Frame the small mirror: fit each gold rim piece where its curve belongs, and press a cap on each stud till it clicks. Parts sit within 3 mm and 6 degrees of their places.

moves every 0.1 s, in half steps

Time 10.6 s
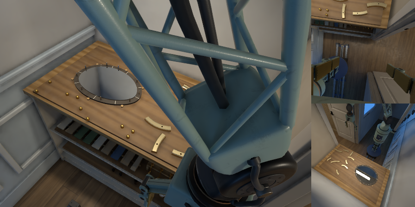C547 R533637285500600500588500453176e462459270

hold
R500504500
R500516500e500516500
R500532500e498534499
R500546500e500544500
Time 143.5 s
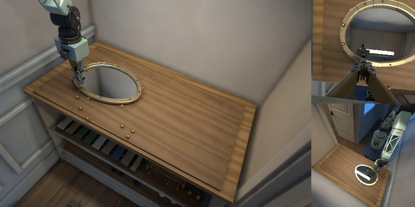C547 R424685454501600500587500451000e409503389

R500514500
R500520500
R500520500
R500522500
R500526500
hold
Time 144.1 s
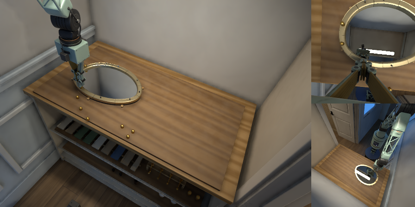C547 R424687453501600500587500451000e410504390

R500528500
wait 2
R500516500500500500526
R500504497
R497482487
R496462473
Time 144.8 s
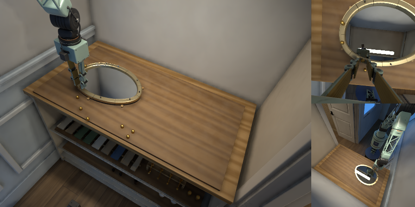C547 R423685452501600500587500451032e409503389

R492468452
R489496437
R492522450
R496534471
R499532489
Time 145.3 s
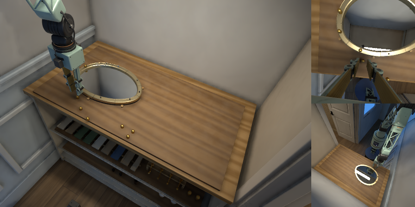C547 R421687440501600501587500451032e409498384

R500520497
R500508500
hold
hold
hold
R499508502
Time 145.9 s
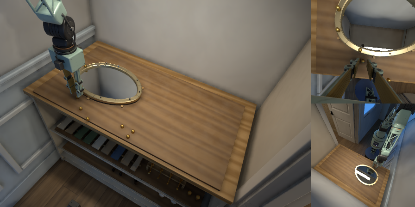C547 R421689440501600500587500451032e409500386

R499516502
R500528500
R498532499
R498526499
R500514500
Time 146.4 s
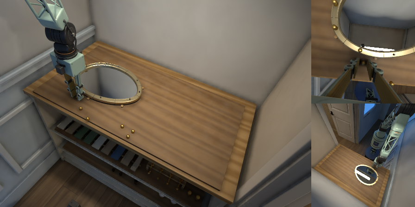C547 R421695440501600500587499451032e410504390

R500506500
hold
hold
R500500500500500500477
R500500500
hold
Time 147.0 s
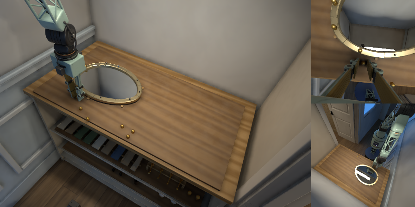C547 R421696440501600500587500451032e410505391

hold
hold
hold
hold
hold
R500488500
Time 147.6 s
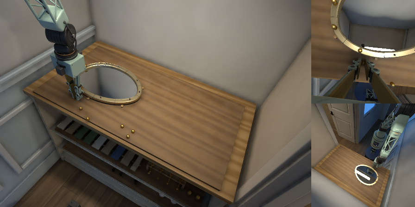C547 R421696440501600500587500451015e410505391

R502474501
R504452508
R508440522
R519446549
R531466579
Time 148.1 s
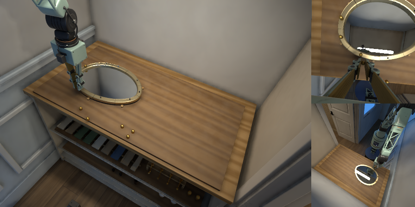C547 R424683448501600500587500451015e409499385

R536486594
R538496598
R538500598
R538502598
R538502598
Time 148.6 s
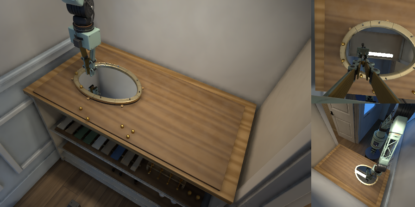C547 R434681474500600498587499451015e414510395

R538504598
R537504597
R537504597
R535508590
R531512582
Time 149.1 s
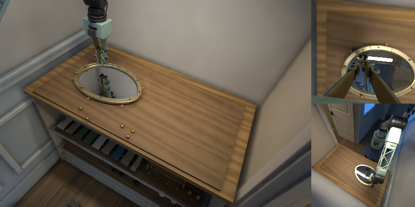C547 R444682499500600498587499451015e419527407

R525516567
R521520551
R514520530
R507516514
R502508504503500500500
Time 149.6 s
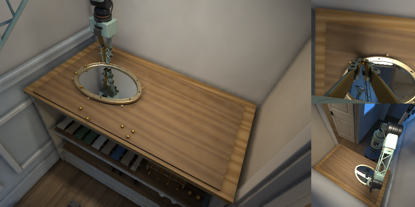C547 R448686509500600499587499451015e422538413

hold
R500502500
hold
R500502500
R500504500
R500508500
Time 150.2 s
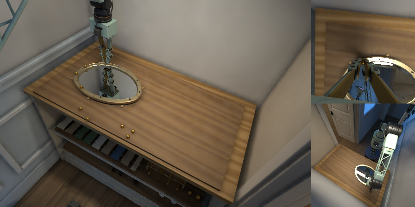C547 R448687509500600500587500451015e422538413

R500512500
R500512500
R500510500
R500510500
hold
